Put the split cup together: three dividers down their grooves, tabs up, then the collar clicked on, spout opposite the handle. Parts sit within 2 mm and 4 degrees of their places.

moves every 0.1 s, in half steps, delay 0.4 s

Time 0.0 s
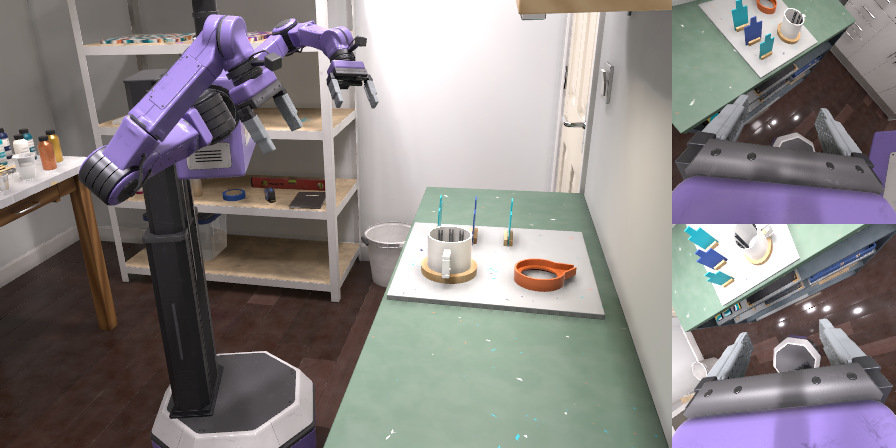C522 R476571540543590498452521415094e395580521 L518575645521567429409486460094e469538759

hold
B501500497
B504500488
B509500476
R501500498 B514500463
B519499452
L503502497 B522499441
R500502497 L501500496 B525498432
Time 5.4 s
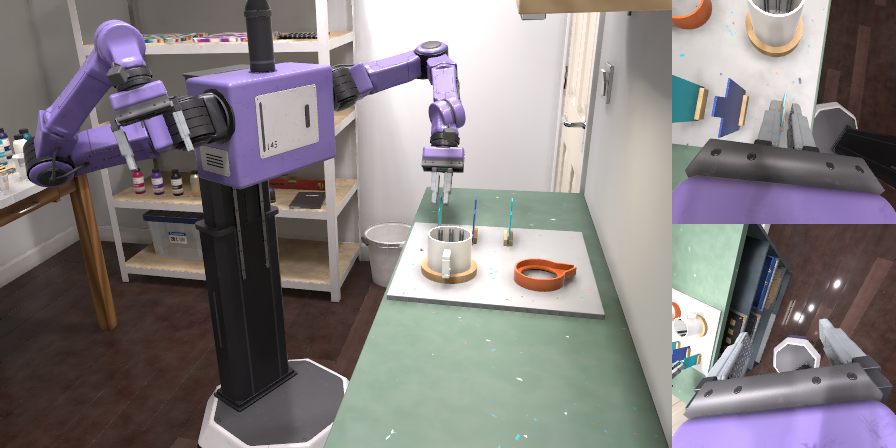C522 R423571510529590468406521473094e352580553 L561622575485584448404500528016e573554685

hold
L500500500500500500484
hold
hold
hold
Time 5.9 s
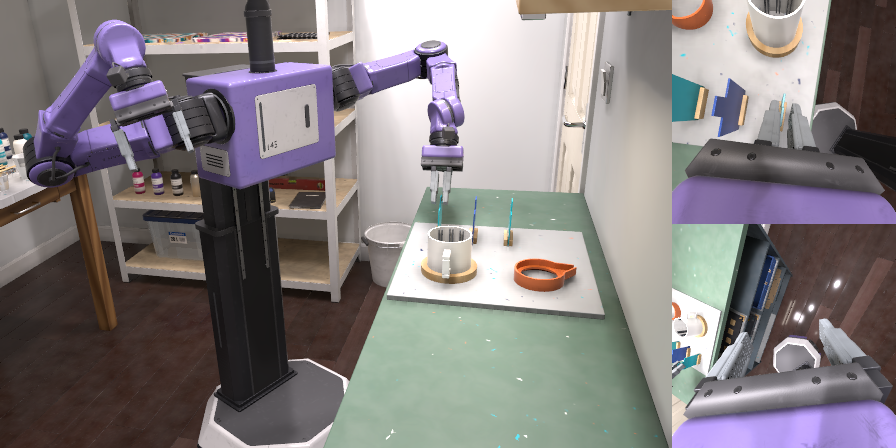C522 R423571510529590468406521473094e352580553 L560622575485584448404500527016e573553685

L502488501
L500470503
L499438494
L497408479
L494394451506502499500
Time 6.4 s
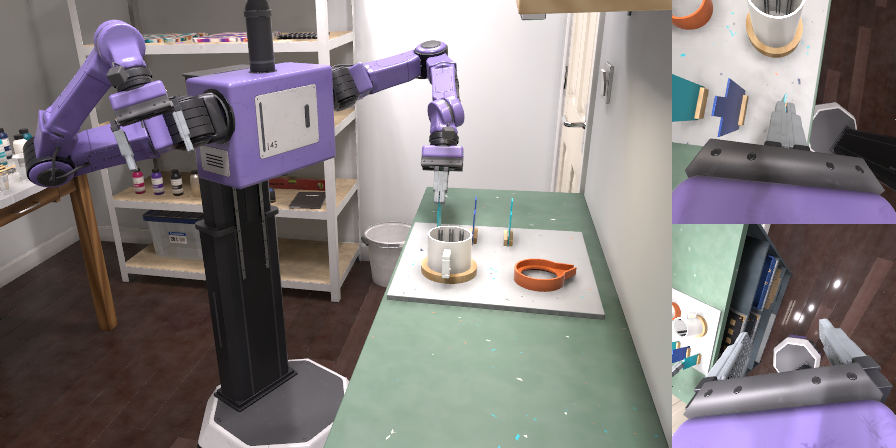C522 R423571510529590468406521473094e352580553 L560622575485584448404500527002e573553685

L490400419510502498500
L486416389513502497500
L481430370511500496500
L476444363510500498500
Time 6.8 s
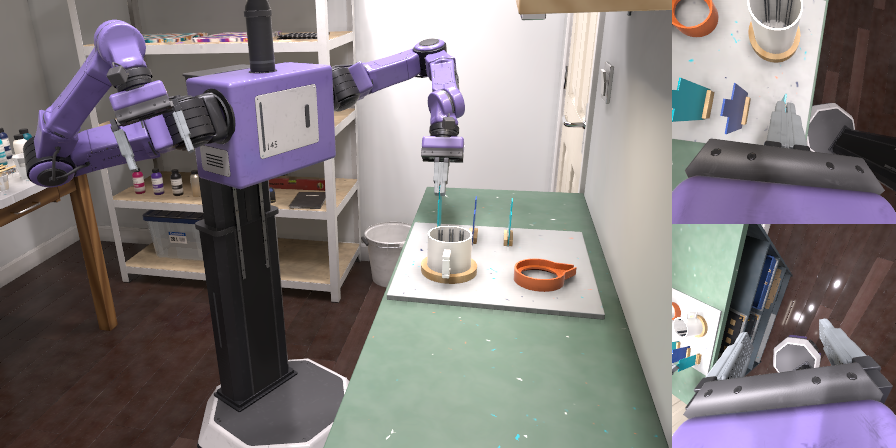C522 R423571510529590468406521473094e352580553 L560614575485584448404500527002e572551686

L472458359507500498500
L468476364504500498500
L467496374
L471516400
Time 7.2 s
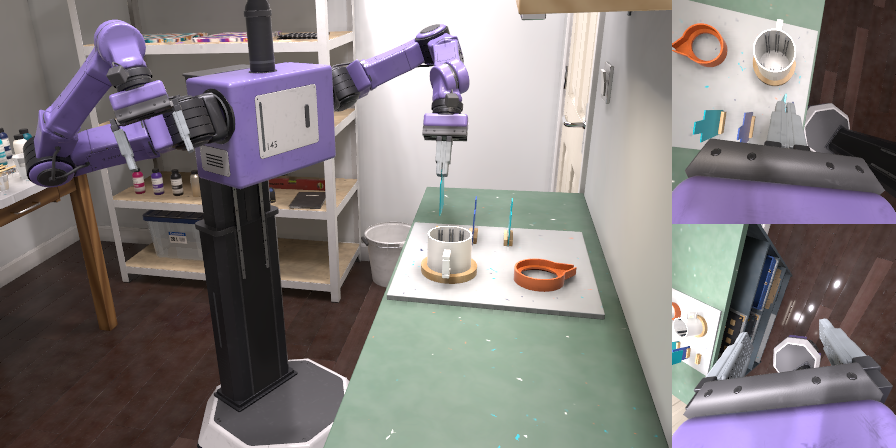C522 R423571510529590468406521473094e352580553 L559600560486587454404499528002e573540668

L481528435498500499500
L493528468
hold
hold
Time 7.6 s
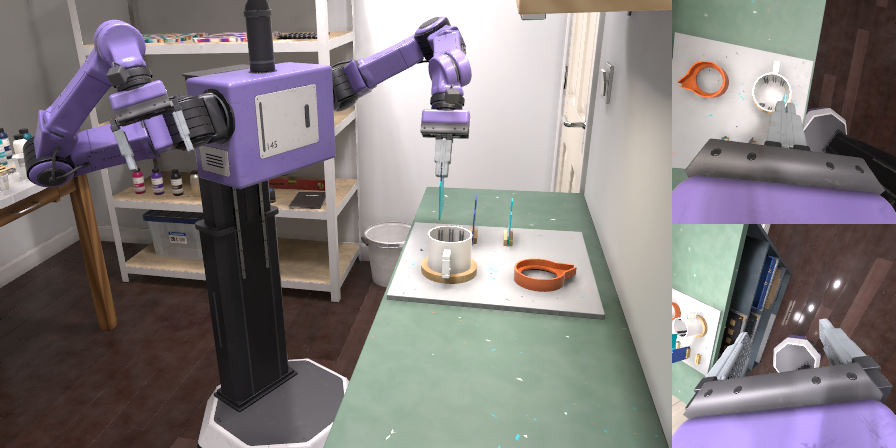C522 R423571510529590468406521473094e352579553 L554594538487590458404499529002e569536645

L502504501
hold
hold
hold
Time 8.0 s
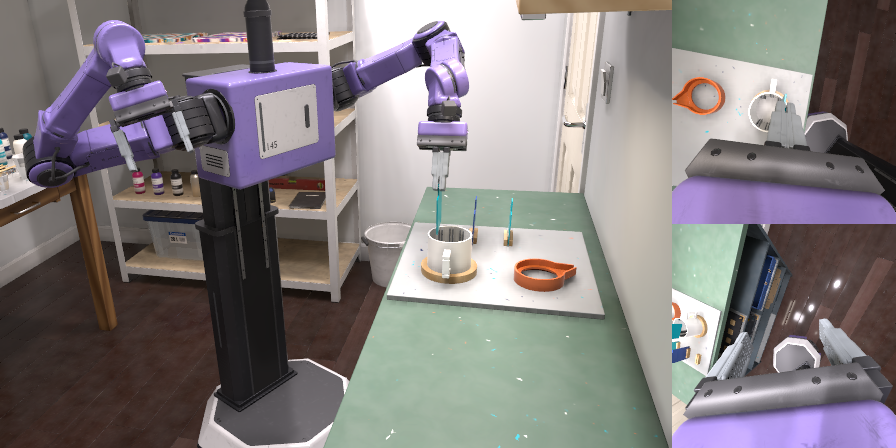C522 R423571510529590468406521473094e352580553 L551598530487589457404500529002e567538636

hold
hold
hold
hold
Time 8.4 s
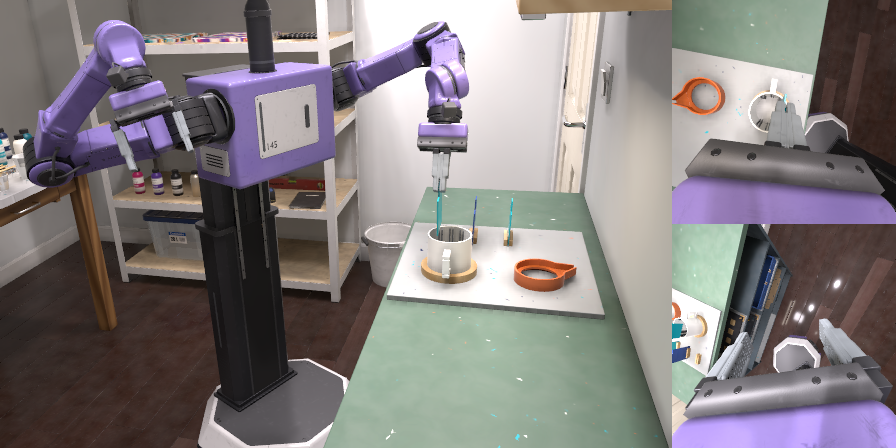C522 R423571510529590468406521473094e352580553 L551599530487589457404500529002e567538636

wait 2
L500502500
L501506498
L500508497
L501510498
L498510499
L500512497
L498512499497500500500
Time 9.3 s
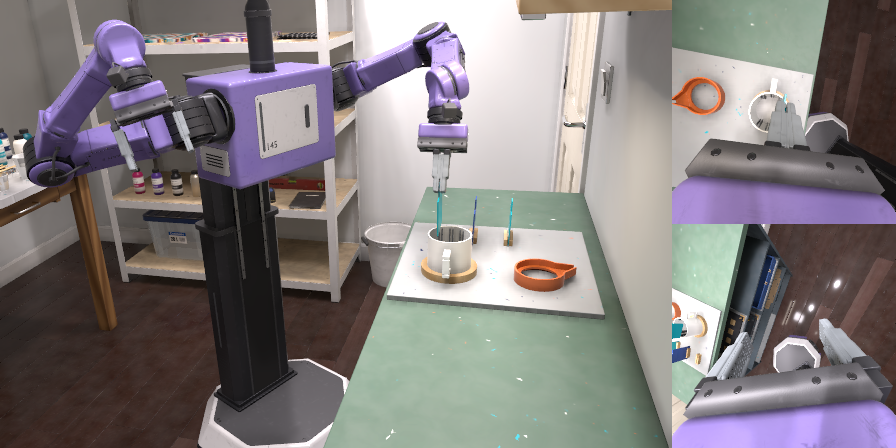C522 R423571510529590468406521473094e352580553 L551599530487589457404500529002e567538636

L500512500496500502500
L500510503493500502500
L502510507493500502500
L502510507493500502500
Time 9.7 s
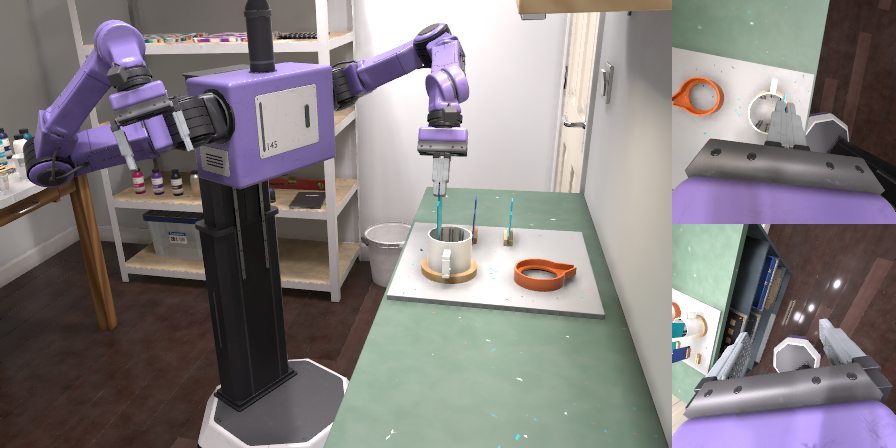C522 R423571510529590468406521473094e352580553 L551601529487589457404500529002e567539635

hold
L500504503496500502500
hold
hold
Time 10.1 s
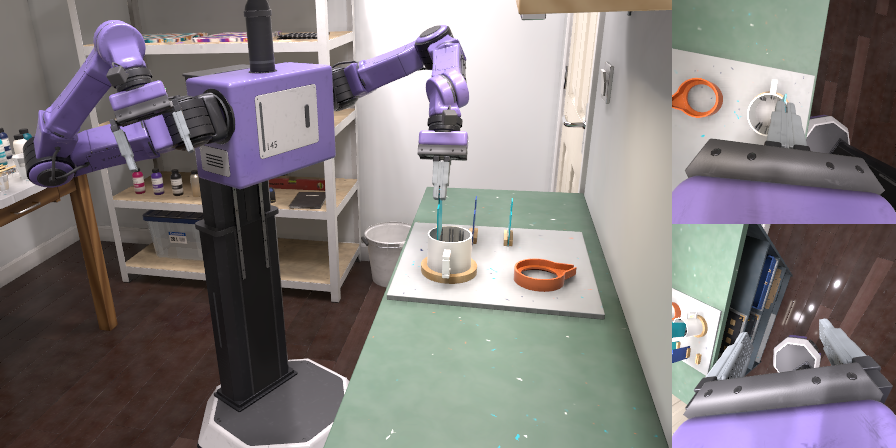C522 R423571510529590469406521473094e352580553 L552603530486588454404500529002e568540637

L500500500500500500500
hold
L500504503500500500500
L502512507494500501500
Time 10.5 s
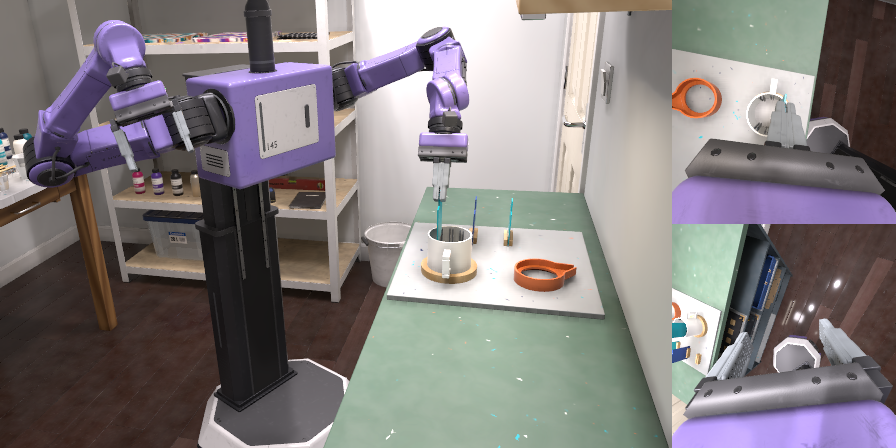C522 R423571510529590469406521473094e352580553 L552604530486587452404500529002e569541638

L504528508490500502500
L504550508
L503566505495500503500
L500576503
L500570500499500502500
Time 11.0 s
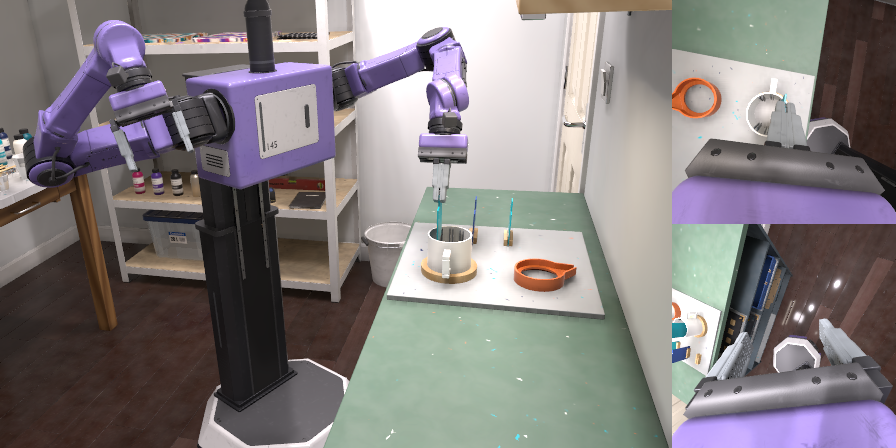C522 R423571510529590469406521473094e352580553 L552605530485586451404500529002e570542639

L499556502
L499538502
hold
L500510500
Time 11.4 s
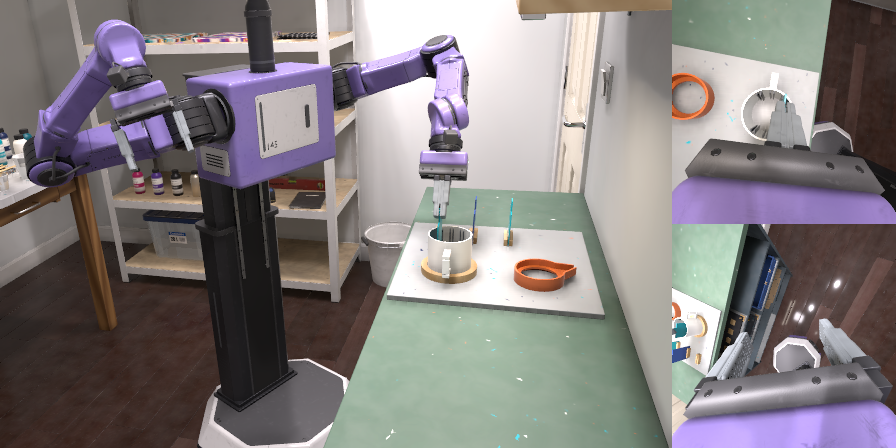C522 R423571510529590468406521473094e352580553 L552615531484584448404500529002e572546640

hold
L500502500
hold
hold
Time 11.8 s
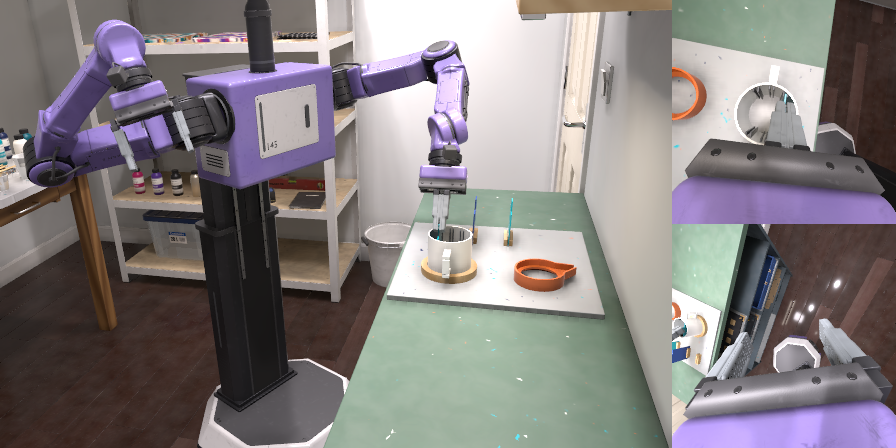C522 R423571510529590468406521473094e352580553 L552621531484584448404500529002e572550639

L500502500500500500514
hold
hold
hold
L502492501
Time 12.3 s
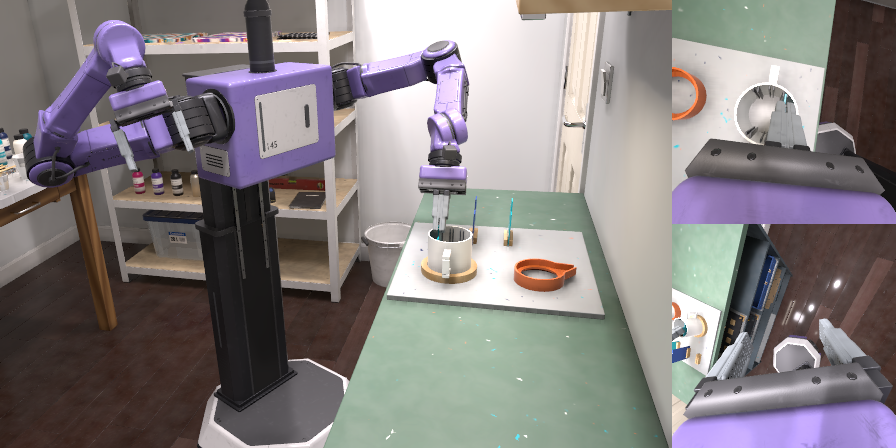C522 R423571510529590468406521473094e352580553 L552621531484584448404500529002e572550639

L502474504
L505454509
L513440522e500468531
L528440541
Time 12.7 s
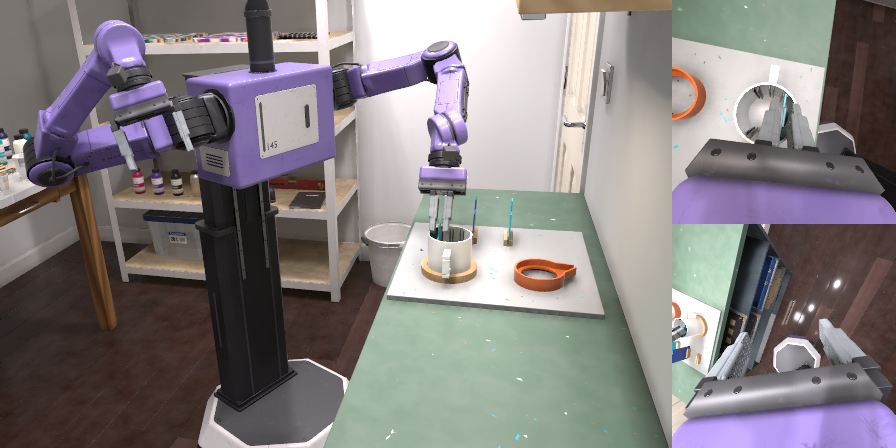C522 R423571510529590468406521473094e352580553 L552621531484584448404500529016e572550639

L549456572
L570474597
L583488616499498502500
L588494623
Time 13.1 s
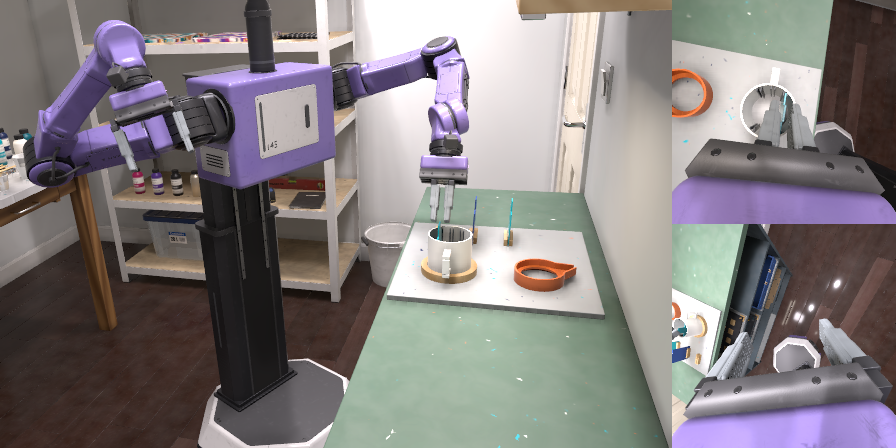C522 R423571510529590469406521473094e352580553 L553614533484584448404500529016e572547641

L588496623
L583500616
L571514599500500500500
L554532576
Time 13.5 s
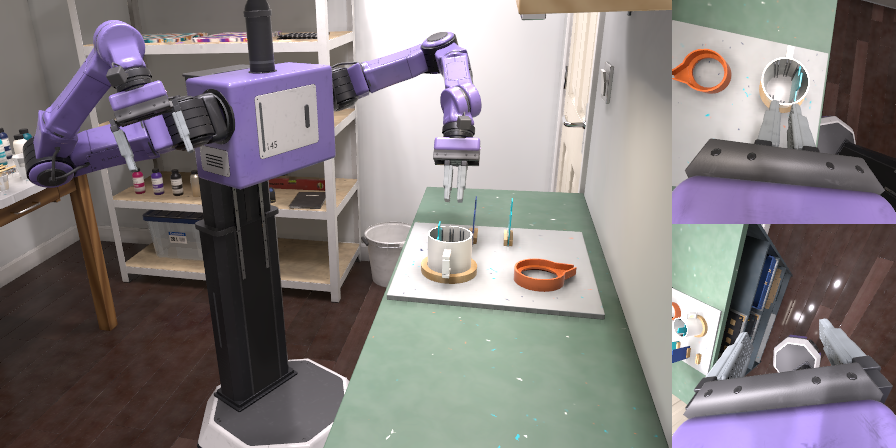C522 R423571510529590469406521473094e352580553 L564610548485584447404500528016e575546656

L534554547
L516564524
L506560508
L502546501
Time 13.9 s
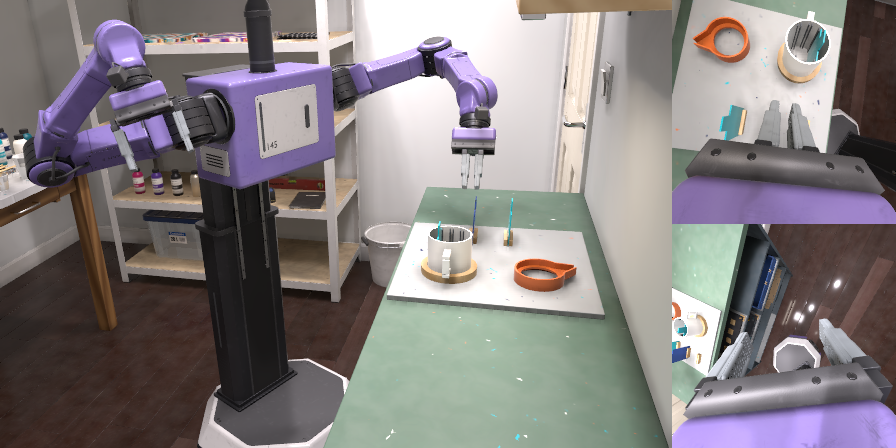C522 R423571510529590469406521473094e352580553 L577610566485583446404500528016e575550676

L500528500
hold
hold
hold
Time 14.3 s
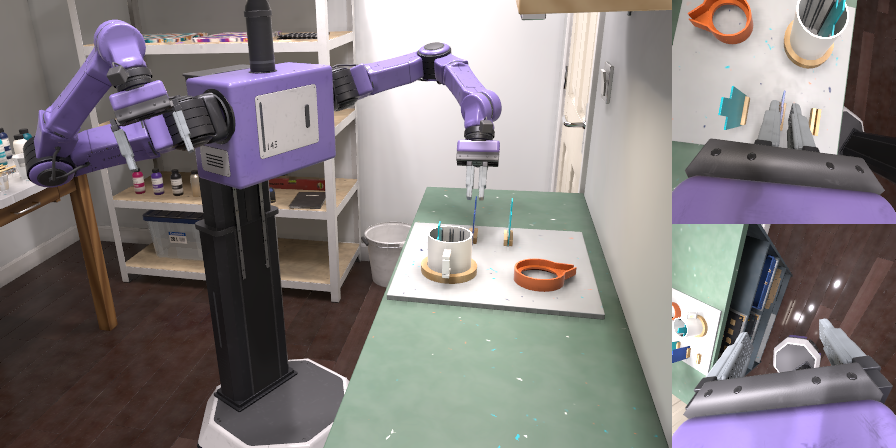C522 R423571510529590468406521473094e352580553 L580619570484583447404500528016e575554680

L500500500
hold
hold
L500500500500500500484
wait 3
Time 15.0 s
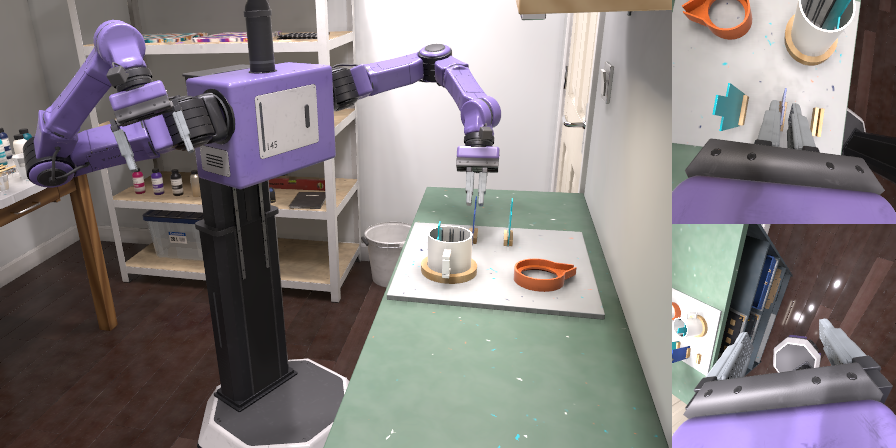C522 R423571510529590468406521473094e352580553 L580622570485583447404500528016e575555680

L500492500
L500474500
L498446496
L489412485
L474394465503500500500
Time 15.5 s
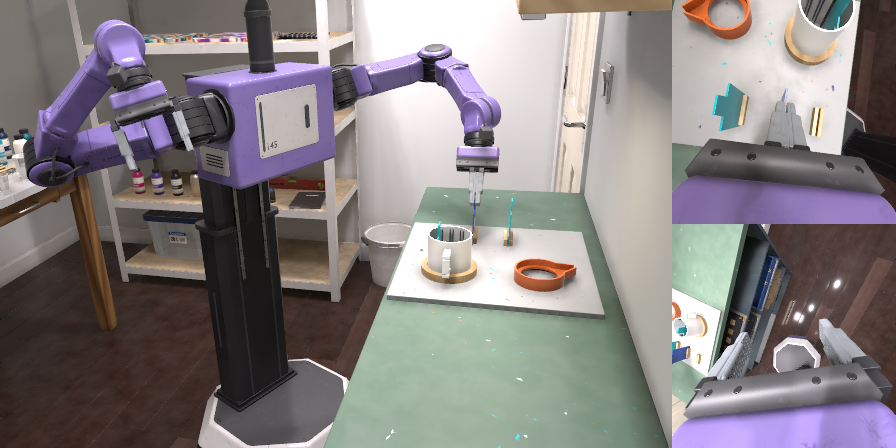C522 R423571510529590468406521473094e352580553 L580622570485583447404500528002e575555680

L453396438507500498500
L436412411510502498500
L426428392511502496500
L424442382508502496500
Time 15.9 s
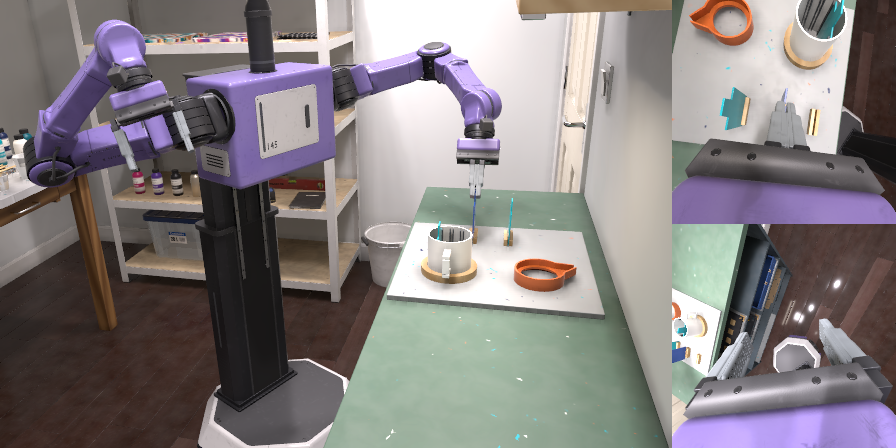C522 R423571510529590468406521473094e352580553 L579615570485583447404500528002e575553680

L426456376507502498500
L435472375
L448492378
L461512394
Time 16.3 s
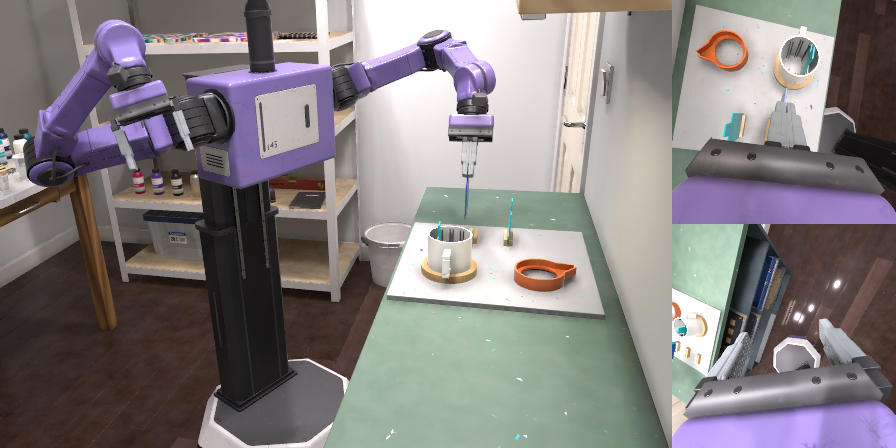C522 R423571510529590468406521473094e352580553 L571600558485586451404500528002e574544668

L476526428
L489528460
L497520485
hold
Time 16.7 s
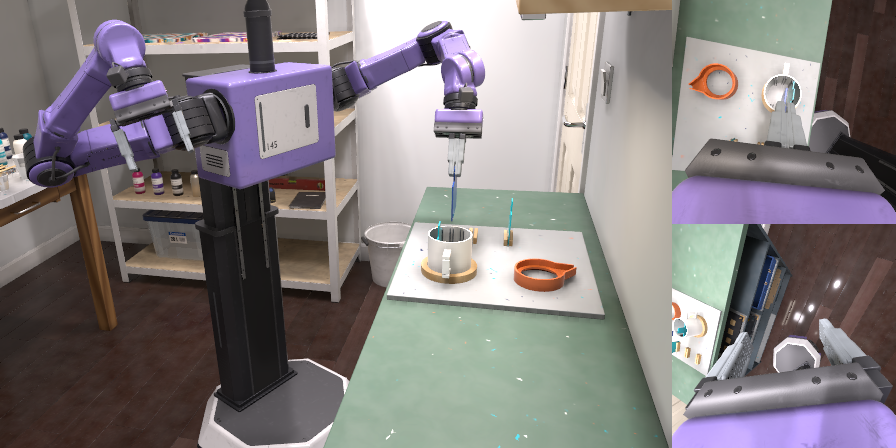C522 R423571510529590468406521473094e352579553 L560594538485588454404499529002e571538647

hold
hold
L500502500501500498500
hold
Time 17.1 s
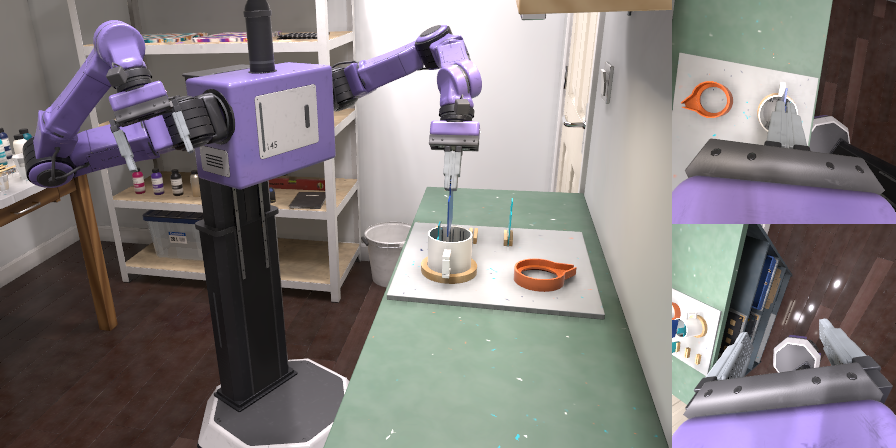C522 R423571510529590469406521473094e352580553 L557598528485588454404500529002e568540637

L502500501
hold
hold
hold
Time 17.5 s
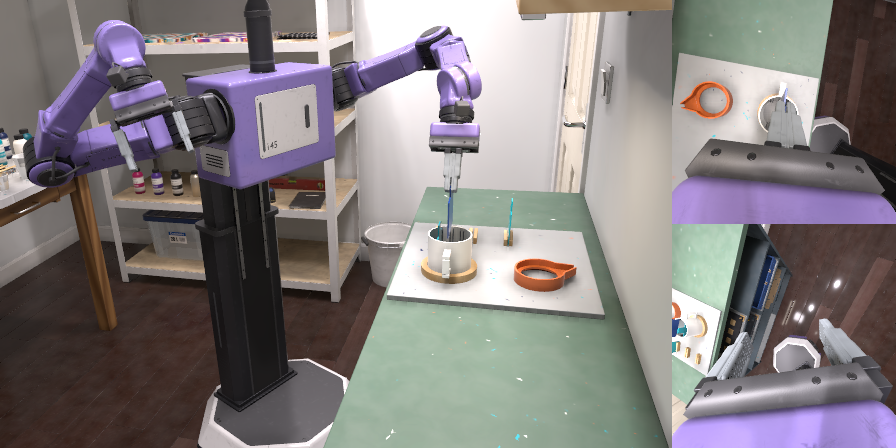C522 R423571510529590469406521473094e352580553 L557598528486587454404500529002e569541637

L500502500
L502504501
L503508503
L503510503
L502510501
L498510499
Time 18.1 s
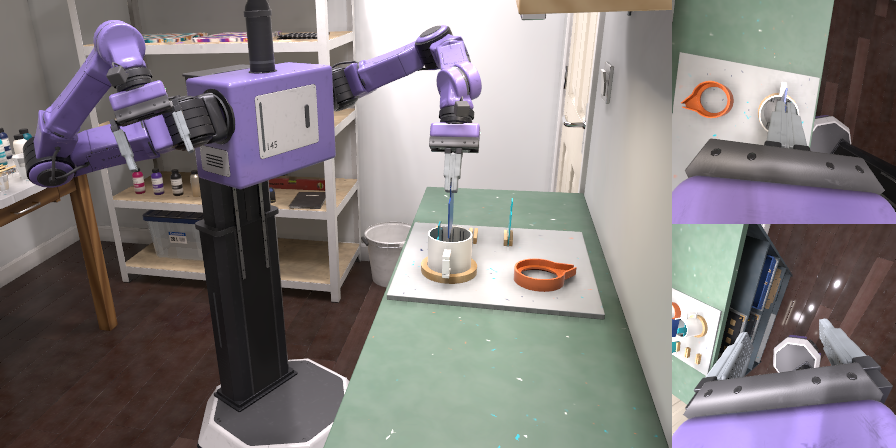C522 R423571510529590468406521473094e352580553 L557598528486588454404500529002e568540637

L498512499
L498512499497500500500
L500512503496500502500
L502512504493500502500
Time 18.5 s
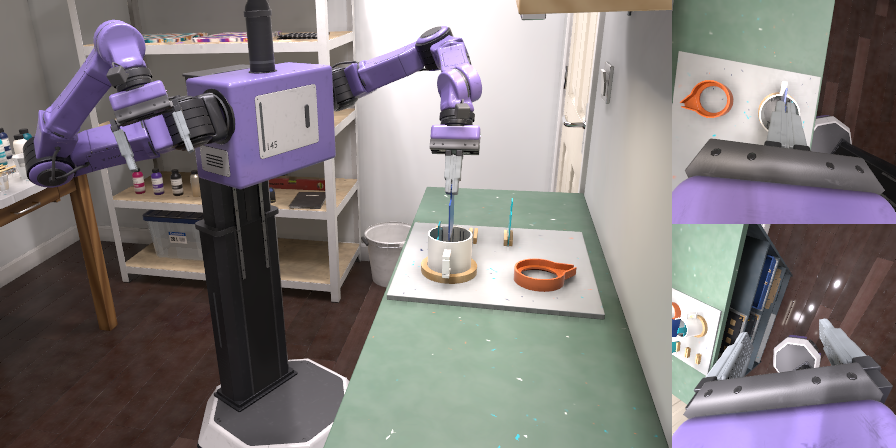C522 R423571510529590468406521473094e352580553 L557600529486588454404500529002e569541637

L502512507493500502500
hold
hold
hold
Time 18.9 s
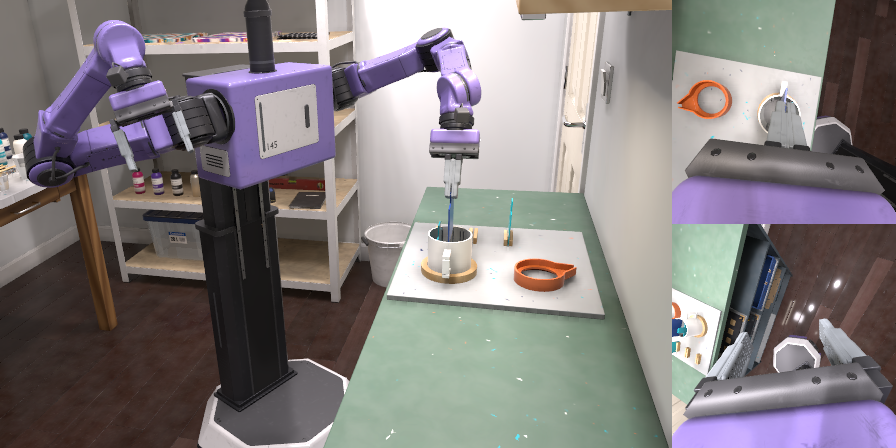C522 R423571510529590469406521473094e352580553 L557602528486587453404500529002e569542637

hold
L502512504496500502500
L504524508492500504500
L504548508490500502500
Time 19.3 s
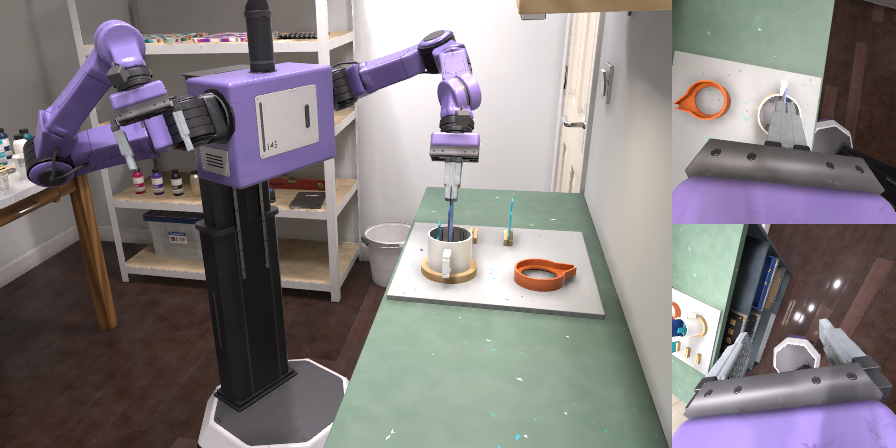C522 R423571510529590468406521473094e352580553 L557603529485586451404500529002e570543639

L503566505493500502500
L500576503
L500572500e504522493
L500558500e502518491
